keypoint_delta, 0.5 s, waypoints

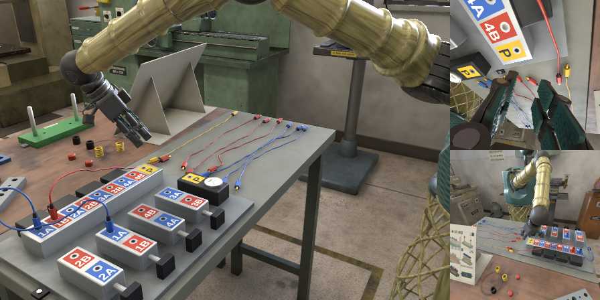R -239 405 978, 51 84 19, -36 1 93, 32. Camera 548, 0 42 91, 100 1 0

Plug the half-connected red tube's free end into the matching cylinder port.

R536567570530442607492442581
